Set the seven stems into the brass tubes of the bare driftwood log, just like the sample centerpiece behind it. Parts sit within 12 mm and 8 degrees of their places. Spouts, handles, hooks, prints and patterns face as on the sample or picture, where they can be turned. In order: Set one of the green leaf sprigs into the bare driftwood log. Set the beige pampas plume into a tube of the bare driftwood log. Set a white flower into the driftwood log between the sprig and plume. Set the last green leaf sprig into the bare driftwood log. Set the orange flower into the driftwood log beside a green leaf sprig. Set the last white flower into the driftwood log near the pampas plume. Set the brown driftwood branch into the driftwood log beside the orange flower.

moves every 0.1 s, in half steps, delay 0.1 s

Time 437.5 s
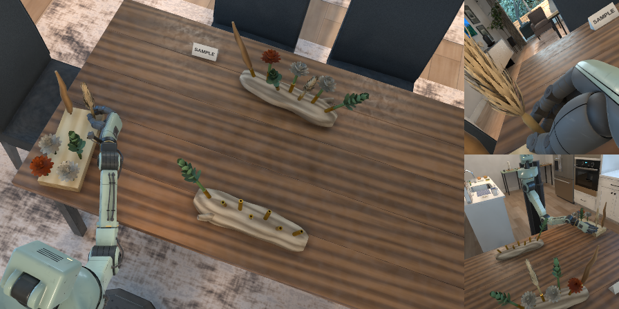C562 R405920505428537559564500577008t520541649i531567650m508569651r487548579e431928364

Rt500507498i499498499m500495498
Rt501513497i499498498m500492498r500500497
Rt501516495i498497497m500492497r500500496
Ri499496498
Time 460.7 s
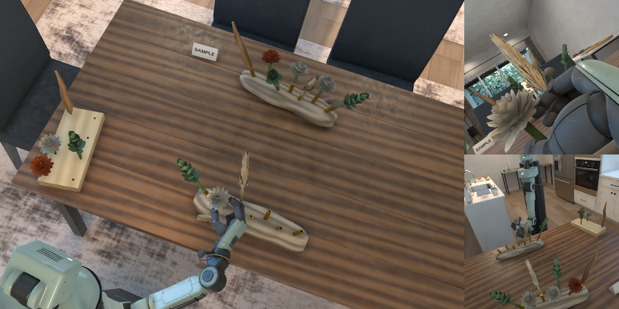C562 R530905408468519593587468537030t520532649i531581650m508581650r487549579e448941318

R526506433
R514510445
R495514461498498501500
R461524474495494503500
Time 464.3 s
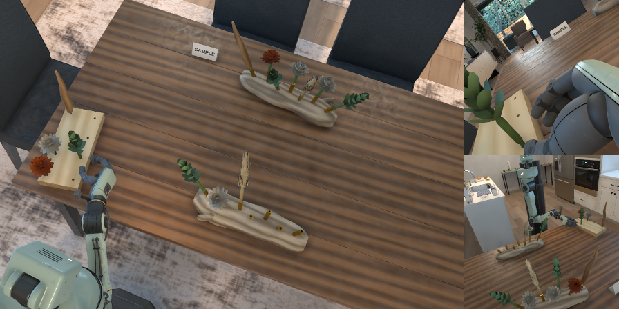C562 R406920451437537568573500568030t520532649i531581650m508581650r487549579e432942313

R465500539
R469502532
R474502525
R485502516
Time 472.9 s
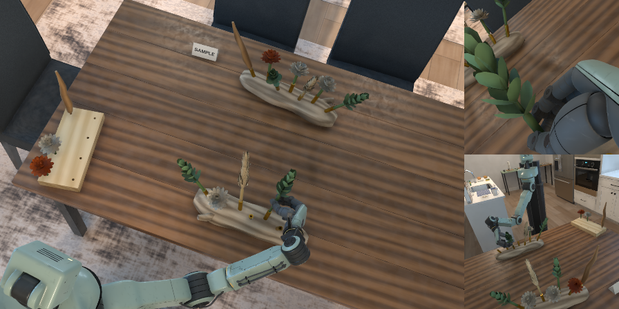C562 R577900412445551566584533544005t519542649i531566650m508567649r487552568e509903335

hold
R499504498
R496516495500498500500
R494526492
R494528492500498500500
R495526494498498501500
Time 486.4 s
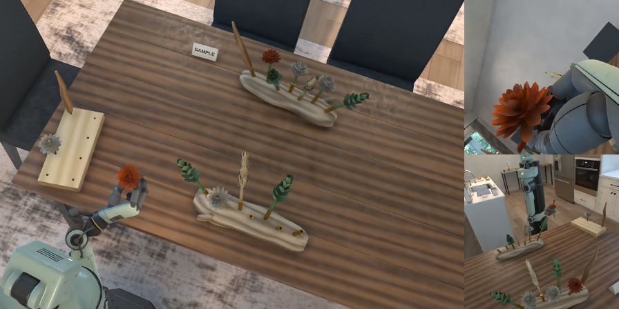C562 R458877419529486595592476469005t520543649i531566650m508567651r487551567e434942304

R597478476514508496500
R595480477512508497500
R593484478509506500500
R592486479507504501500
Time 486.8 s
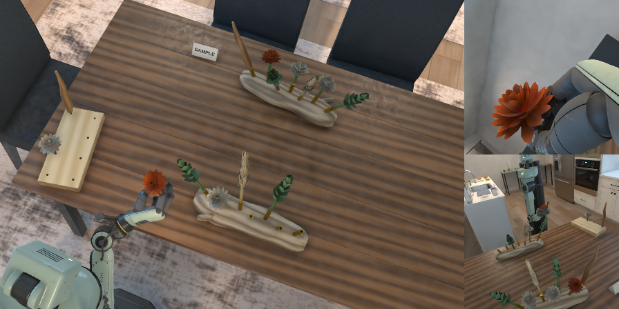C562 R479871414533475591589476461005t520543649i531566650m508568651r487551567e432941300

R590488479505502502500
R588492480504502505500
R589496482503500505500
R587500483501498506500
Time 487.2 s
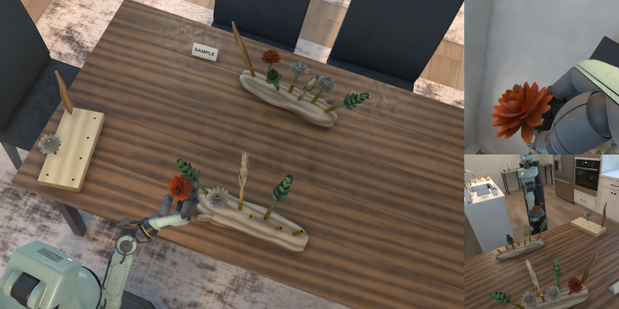C562 R499868409534472590589478459005t520543649i531566650m509568651r487551567e429942303

R580502482499498507500
R575504485499498507500
R568508485499496507500
R566510486497496508500
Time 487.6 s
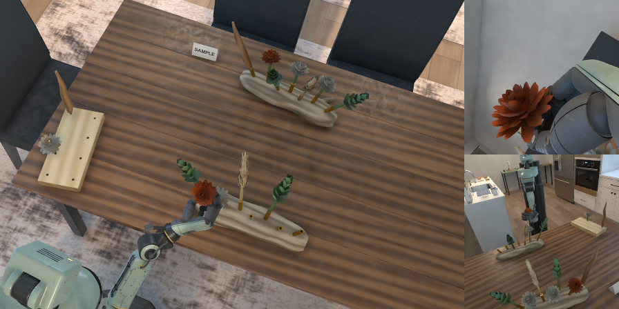C562 R517867405533473591591482462005t520543649i531566650m509568651r487551567e430942309

R565510487495496509500
R562510486495496509500
R559512485495494509500
R563516483494494510500
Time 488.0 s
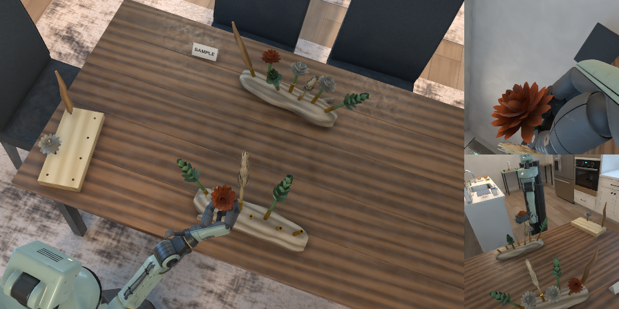C562 R531869402530477593593486466005t520543649i531566650m509568651r487551567e434942314

R567518482492494511500
R570520480492494511500
R577524475490492511500
R584532471487490515500
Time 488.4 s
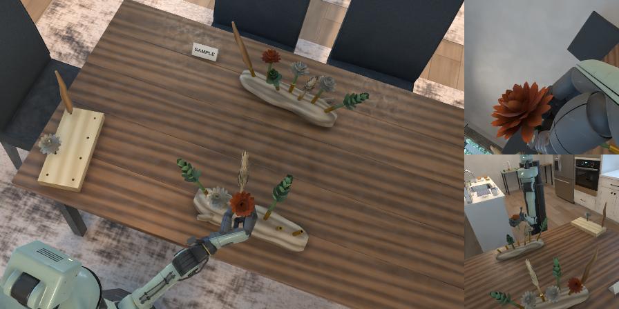C562 R546873398527485595596492472005t520543649i531566650m509568651r487551567e443941318

R593538467486490518500
R600546464484490518500
R598552464482488518500
R592556465482490518500
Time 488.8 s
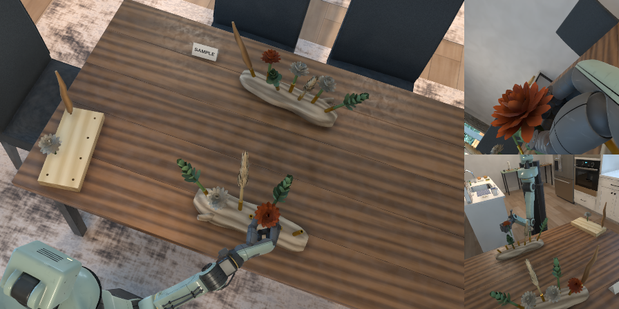C562 R566881391519497598598501481005t520543649i531566650m509568651r487551567e458938320

R573554472487492515500
R546548485492496511500
R521536497494500505500
R506524504
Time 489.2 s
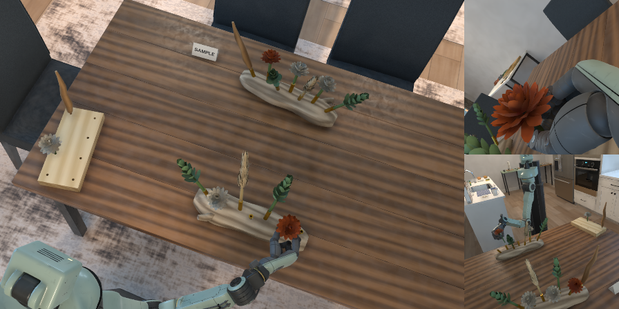C562 R582893385512508599599510487005t520543649i531566650m509568651r487551567e471934319

R500514504
R498508501
hold
R500502500
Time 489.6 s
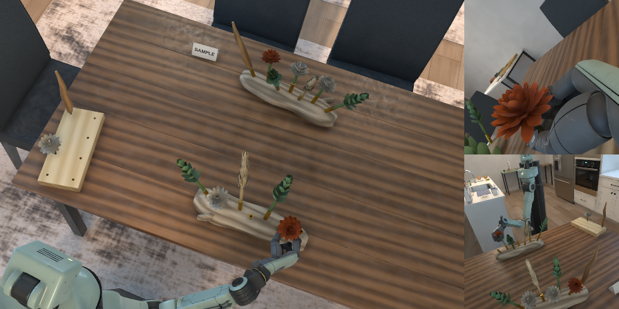C562 R583897386512510599599511487005t520543649i531566650m509568651r487551567e471934319

hold
hold
R499502503497500499500
R498504505495500498500
R498508505495500498500
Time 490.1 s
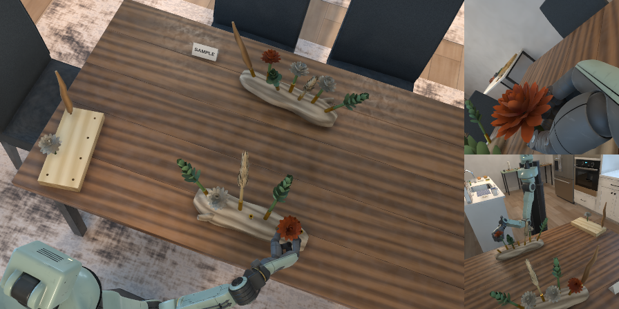C562 R582897386512511599599510487005t520543649i531566650m509568651r487551567e471934319

R499510503
R499512503
R499512503
R499508503
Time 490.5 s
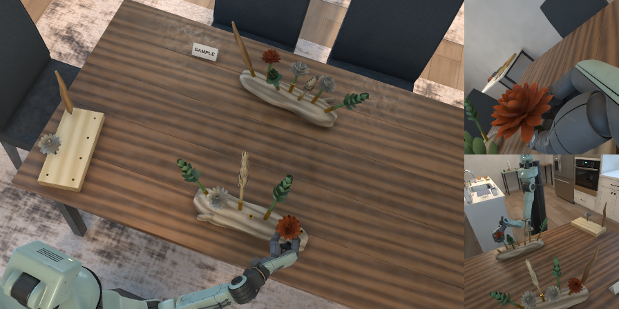C562 R582899387512513598599509486005t520543649i531566650m509568651r487551567e470934319

hold
hold
hold
hold
R500516504
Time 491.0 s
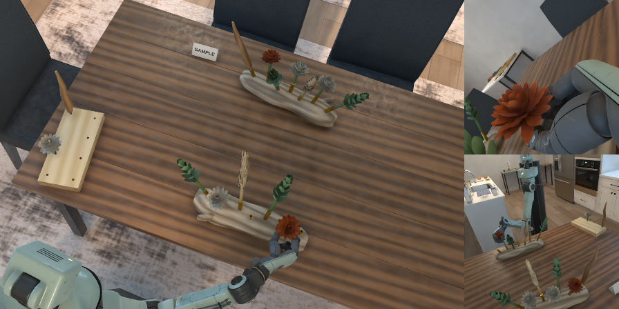C562 R582899387512513598599509486005t520543649i531566650m509568651r487551567e470935320

R499528507500498500500
R497532508502498499500
R498528505
R499520503503500501500
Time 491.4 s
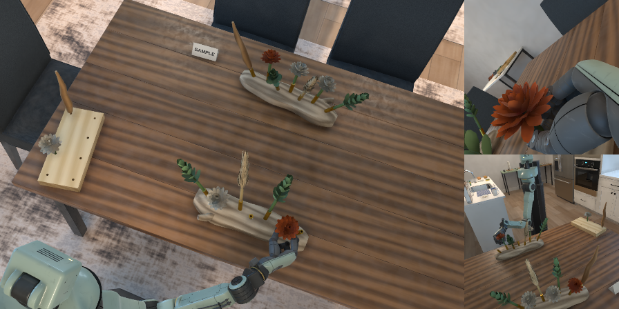C562 R582904388511512599599509487005t520543649i531566650m509568651r487551567e468935319

R501512502t500511496i499495498m499494497
Rt500504499i500498499m500498499
Rt500499500i500501500m500501500
hold
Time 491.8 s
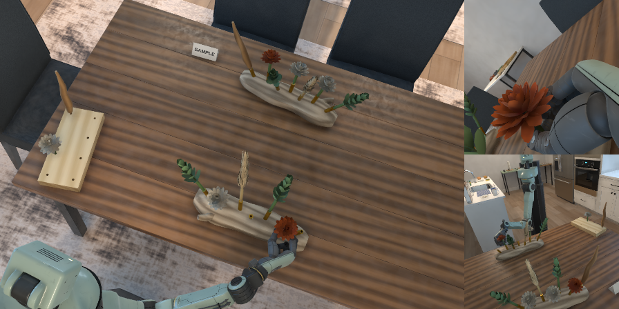C562 R582906389511511599599509488005t520542649i531565650m508568651r487551567e467936319

Ri500501500m500501500
Rt500499500i500501500m500501500
Rt500497500i500503500m500503500
Rt500494500i500508500m500507500r500499504
Rt500492499i500511500m500509499r500498506
Rt500493499i500510500m500508499r500499506
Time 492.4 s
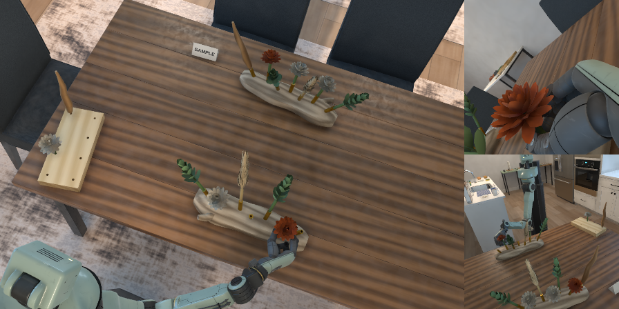C562 R582906389511511599599509487014t520538649i531570650m509573651r487551568e467936319

Rr500499507
Rt500499500r500499506
Rr500499505
hold
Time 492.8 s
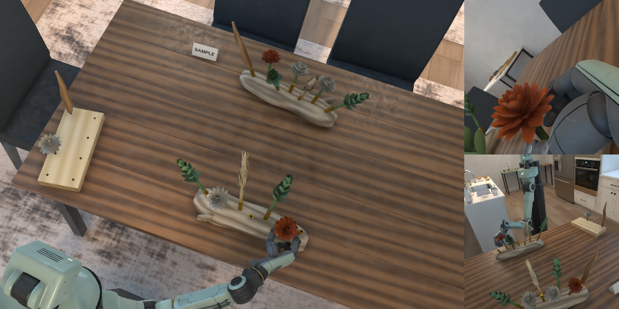C562 R582906389511511599599509487030t520531648i531580650m509580650r487549577e467936319

hold
R495510476r500500501
R491518449
R488522433
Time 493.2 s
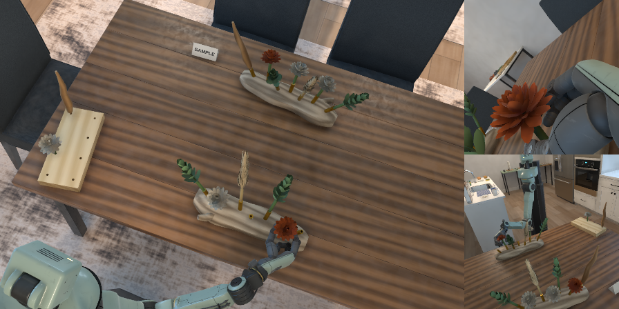C562 R581907387511511599599509487029t520532648i531580650m509581650r487548579e466936319

R487522431
R482520449
R472516473499502503500
R447512501494504507500
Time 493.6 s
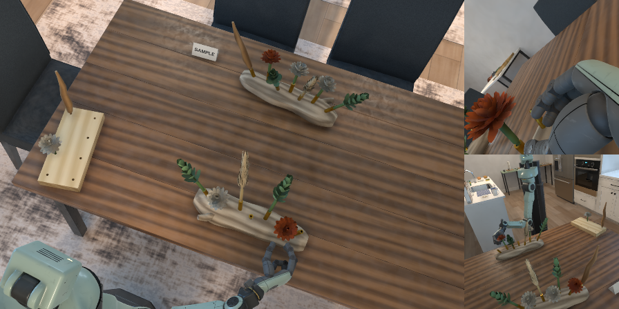C562 R578911373512511599599509487029t520532648i531580650m509581650r487548580e461938314

R423510525494506510500
R410510543494508510500
R406508554491508509500
R404504559490508507500
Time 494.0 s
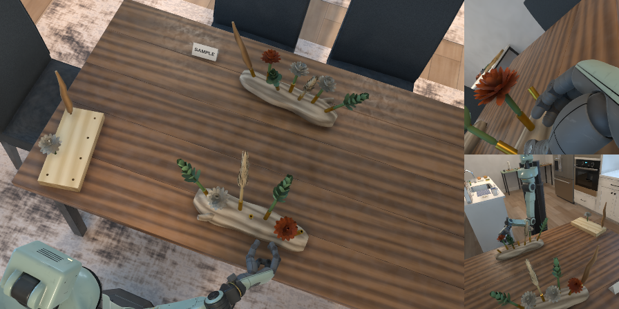C562 R563914377516517597597515482029t520532648i531580650m509581650r487548580e446941314

R404500559492508506500
R409500555493506503500
R412500553494504501500
R418500550494502501500
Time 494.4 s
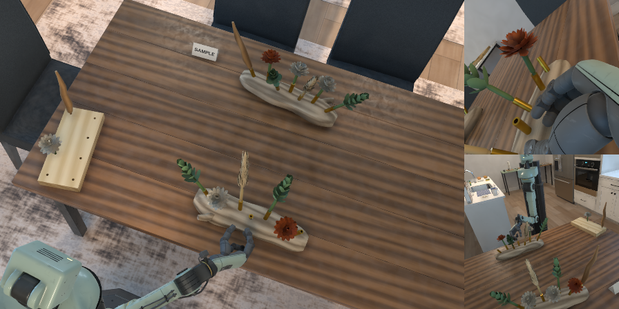C562 R542914390522524595595518474029t520532648i531580650m509581650r487548580e431942312

R422500546494502501500
R426500544496502500500
R428500543496502500500
R429500541496500500500
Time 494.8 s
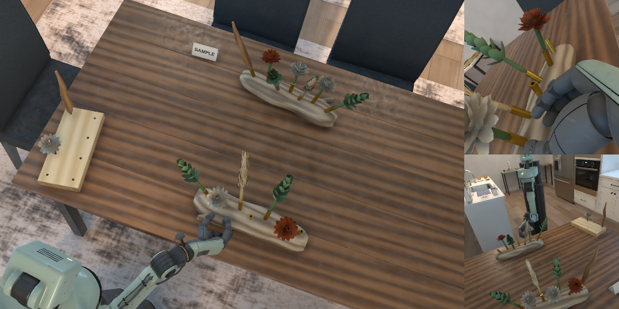C562 R524913400525528593594517470029t520532648i531580650m509581650r487548580e425942306

R426500540496500500500
R426498540496500500500
R426500540495498498500
R423500539495498498500
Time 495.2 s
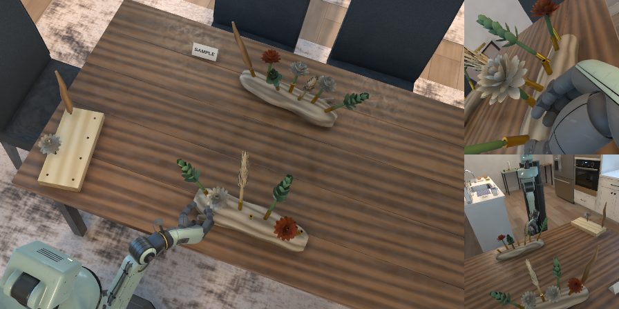C562 R508913409526531591593515468029t520532648i531580650m509581650r487548580e427942303

R421500540496498497500
R419500539496496497500
R414502539495494498500
R411502540494494496500
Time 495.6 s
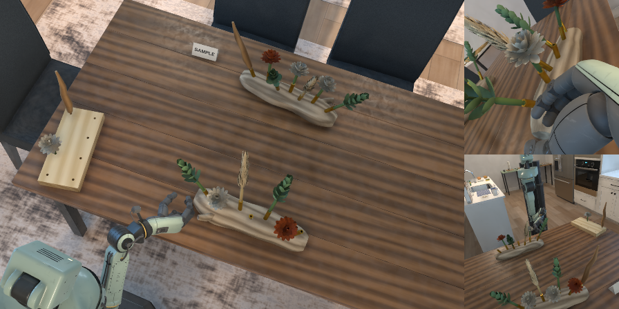C562 R490912417527534590594512468029t520532648i531580650m509581650r487548580e430942304

R404502541494492496500
R398504537494490496500
R396504534496488495500
R396506532496486497500
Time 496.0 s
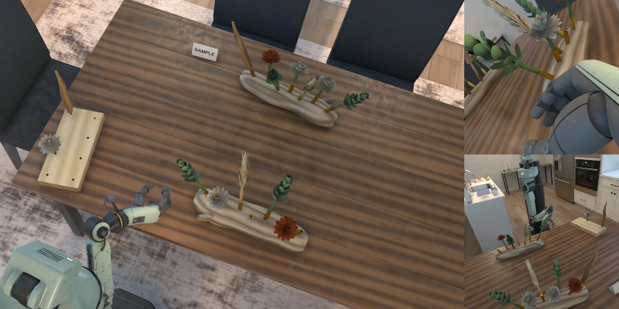C562 R468912425524536590596507471029t520532648i531580650m509581650r487548580e432942310

R395508530495484498500
R395508526496482495500
R394508524496482495500
R393510522496480495500
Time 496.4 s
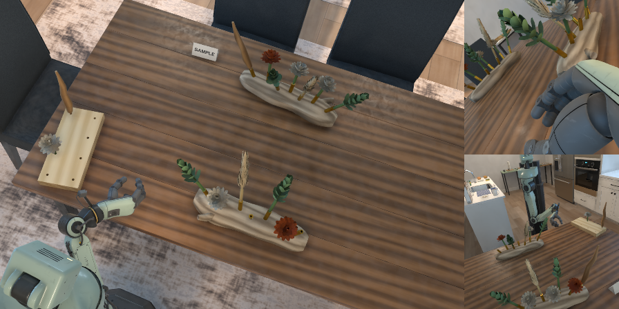C562 R445912431516538591598504481029t520532648i531580650m509581650r487548580e431942316

R395512521498478496500
R395514521498478496500
R394514519496478497500
R394516519497478499500
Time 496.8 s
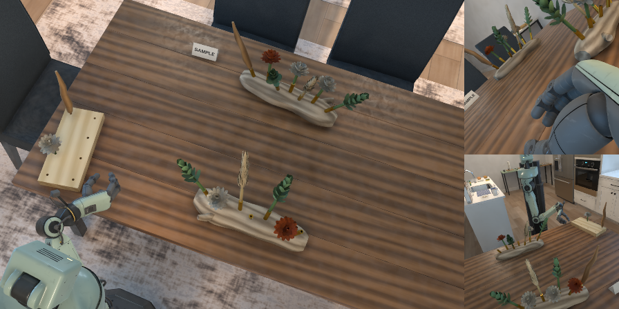C562 R420914435505538592600500495029t520532648i531580650m509581650r487548580e427942320

R396518523499478498500
R397520527500478500500
R397520531501478502500
R407522533501480502500
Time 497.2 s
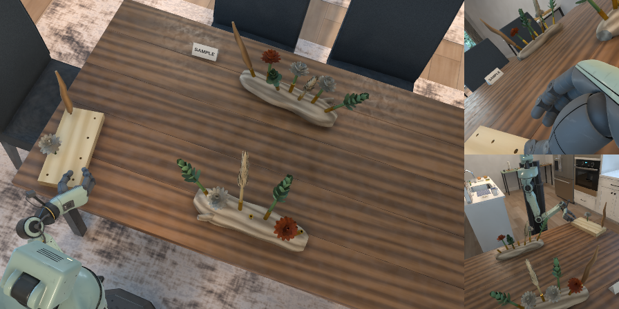C562 R393917441489538592599499512029t520532648i531580650m509581650r487548580e419940326

R427518533501484502500
R448514531499488503500
R472510524
R490506516
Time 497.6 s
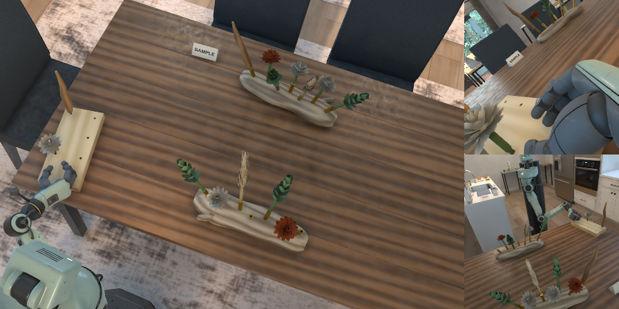C562 R379920446480537591598500521029t520532648i531580650m509581650r487548580e415939330

R498504510
R500502504
hold
hold
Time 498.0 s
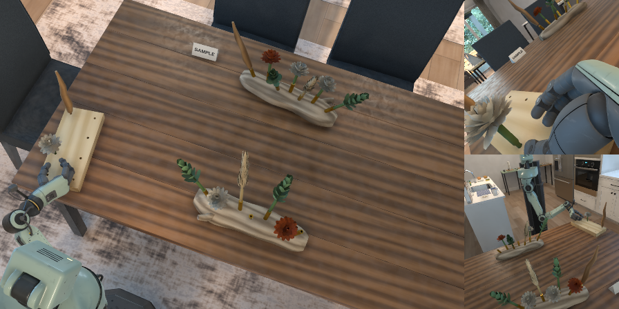C562 R377920449479537590598500522029t520532648i531580650m509581650r487548580e414939331

R494500520
R489500543
R489500552499498498500
R488500550
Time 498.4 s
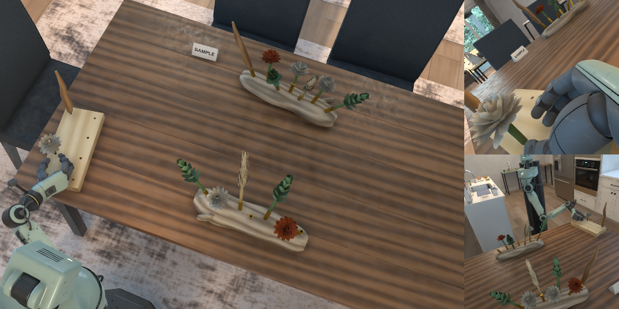C562 R376920455479538590597500522029t520532648i531580650m509581650r487548580e411937335

R489502543
R492502535
R496502520
hold
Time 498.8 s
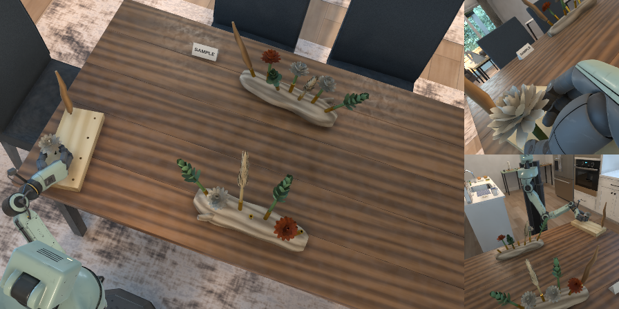C562 R374920464479538590597500523029t520532648i531580650m509581650r487548580e408935341

R500500500
Rt500501500i500499500m500498500
R500502500t500504500i500495500m500495500
hold
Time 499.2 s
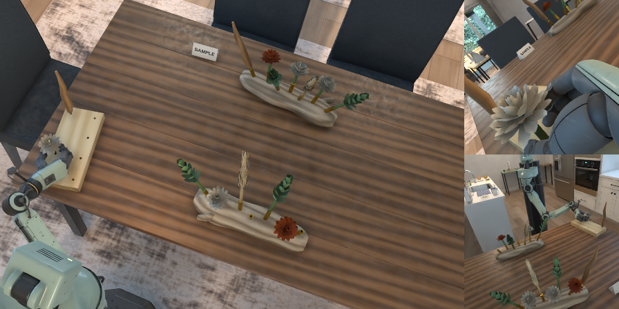C562 R374920464479538590597500523028t520532648i531580650m509580650r487548580e407934342

Rt500504500i500495500m500495500
Rt500503500i500495500m500495500
Rt499503500i500495500m500495500
Rt499503500i500495500m500495500
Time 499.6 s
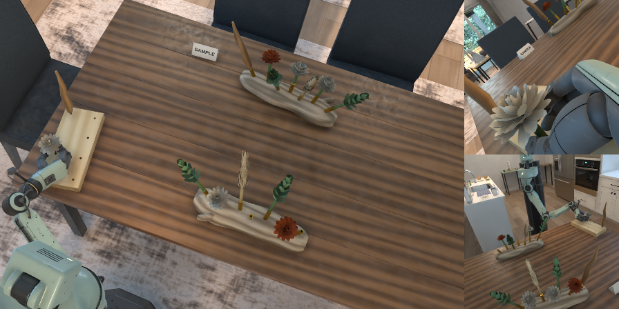C562 R374920464479538590597500523017t520537648i531573650m509573650r487548580e407934342

Rt500504500i500495500m500495500
Rt500504500i500495500m500495500
Rt500504500i500495500m500497500
Rt500499500i500495500m500500499
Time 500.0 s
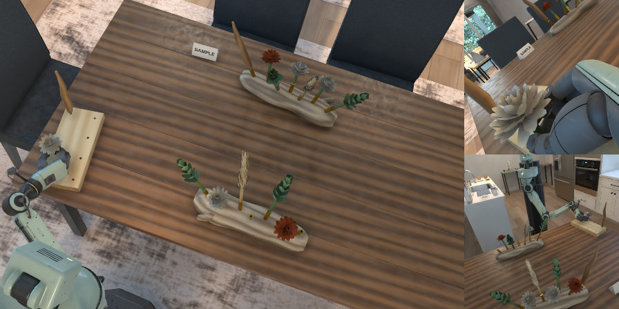C562 R374920464479538590597500523008t519540649i531567650m509568651r487548580e407935342

Rt500503499i499499499m499497498
Rt501509497i499498498m499494497r500500497
Rt501514496i499497498m499493497r500500496
Rt501514496i499495498
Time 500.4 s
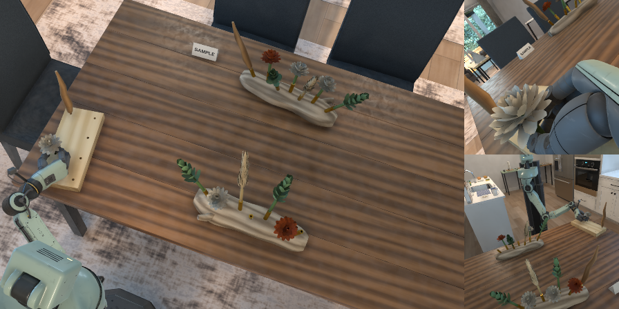C562 R374920464479538590597500523006t519541648i531565649m508568650r487549578e407935342

Rm500493497r500500496
hold
Rr500500497
Rr500501497
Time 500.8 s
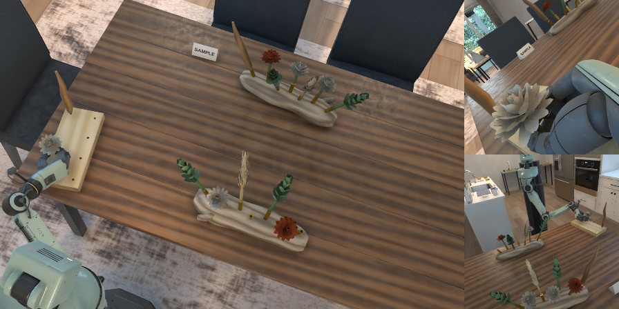C562 R374920464479538590597500523005t519542648i531565649m509568650r487549574e407935342

hold
Rr500501497
hold
Rr500501497
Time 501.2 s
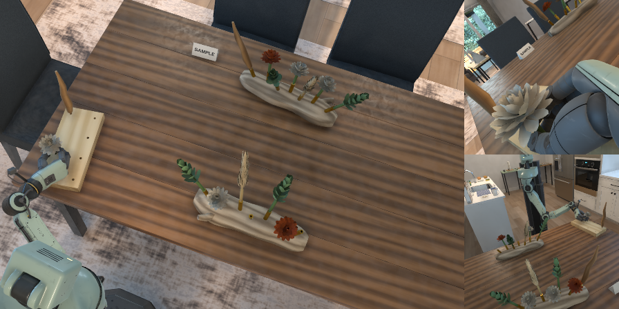C562 R374920464479538590597500523005t519542648i531565649m509568650r487550570e407935342

R500498500
R500480500
R500460500r500501499
R500450500
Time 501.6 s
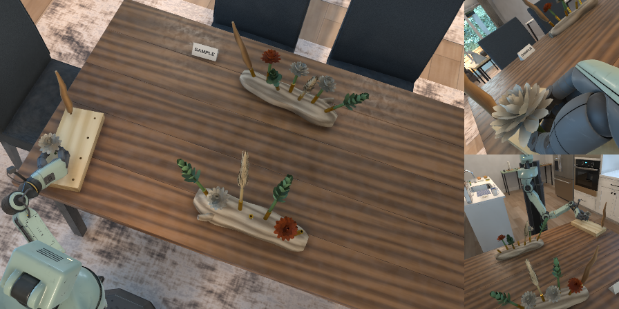C562 R374917464479538590597500523005t519542648i531565649m509568650r487551568e407934342

R504448498
R519448498
R539448497499500498500
R566450495498500496500
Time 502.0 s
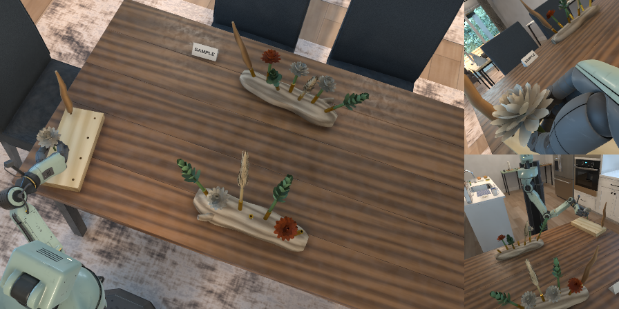C562 R376905464479538590597500523005t519542648i531565649m509568650r487551567e405933345

R590452495497500495500
R601458494497498495500
R603460493499498494500
R603462493499500494500
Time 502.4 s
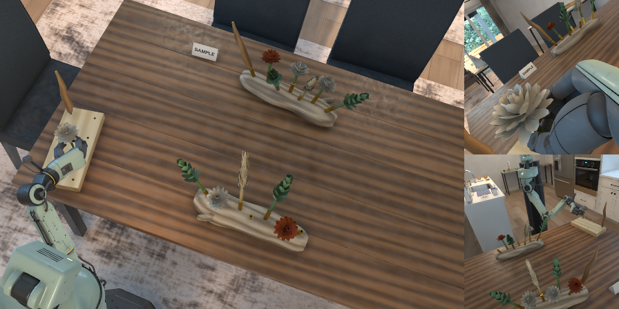C562 R396894462479541589597496525005t519542648i531565649m509568650r487551567e411934347

R604462495497500495500
R602462496497498495500
R602460496499498494500
R603460498498500492500
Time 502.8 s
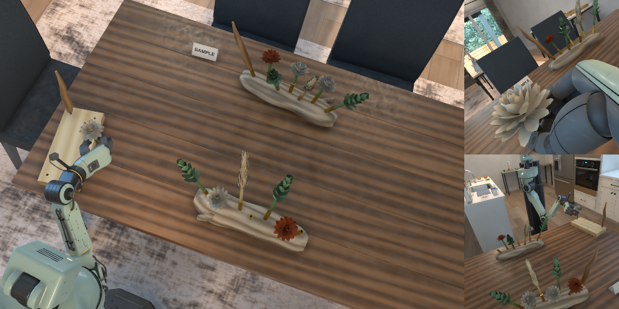C562 R419885461479543588596493527005t519542648i531565649m509568650r487551567e419934349

R603460498498500492500
R602460496499498494500
R603460493501498493500
R602460491501500493500
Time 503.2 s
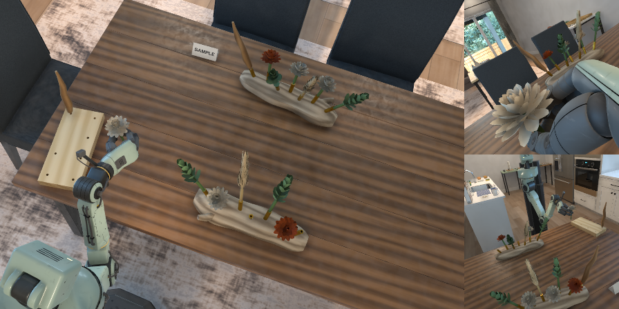C562 R443876460480545587595488528005t519542648i531565649m509568650r487551567e428933355

R600462488502500495500
R601464485502500495500
R603466480502500495500
R603468473504502494500
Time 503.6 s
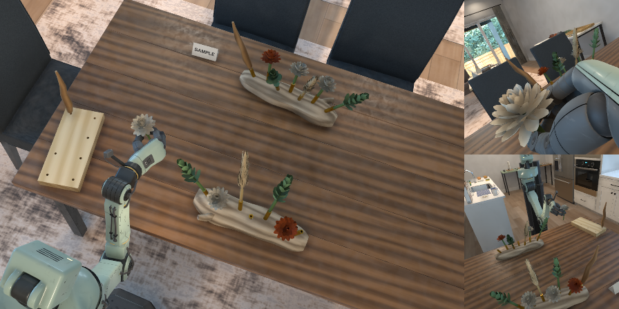C562 R468866457481545587594482529005t519542648i531565649m509568650r487551567e444929361

R602472467506504495500
R598478460507504497500
R597482452505504497500
R594488446507504497500
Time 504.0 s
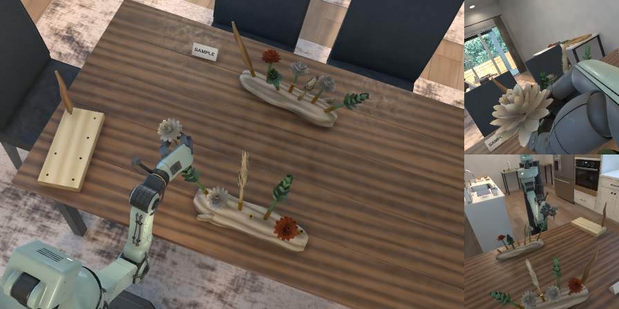C562 R488861449484543589594479527005t519542648i531565649m509568650r487551567e454928360

R592494441510506498500
R589500436511506499500
R585506433509506500500
R584512429509508500500
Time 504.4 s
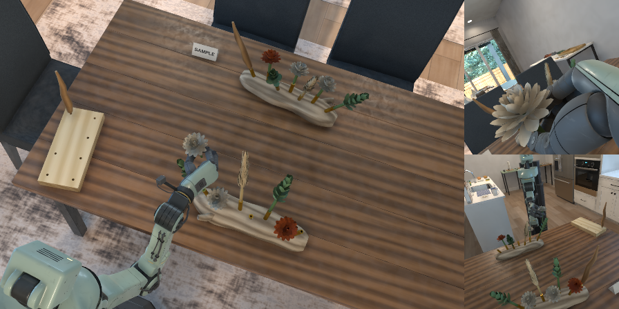C562 R509859436488537592594476522005t520542648i531565649m509568650r487551567e464929350

R580518426512510501500
R578524426512510503500
R576532426513510505500
R574542427513510505500
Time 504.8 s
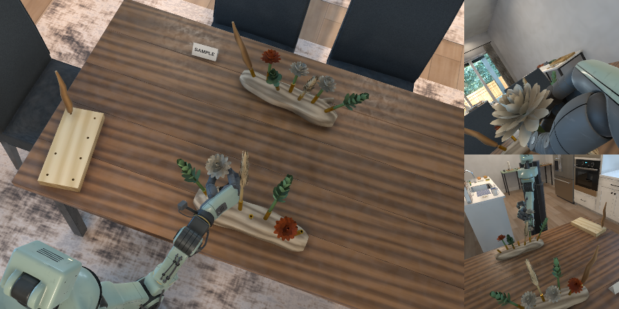C562 R527863419494528596596476514005t520542648i531565649m509568650r487551567e467933337

R571550431512510506500
R565560436513510509500
R560572440513510509500
R557582447511510510500
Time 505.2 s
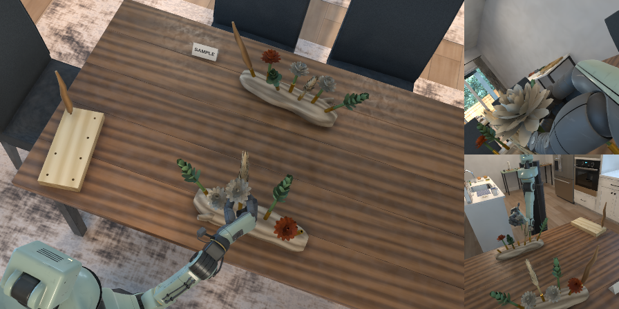C562 R542874404499518598598480505005t520542648i531565649m509568650r487551567e461937325

R550586456510510513500
R538582473507508510500
R525570488505506506500t500512496i499496499m499493498
R512548497
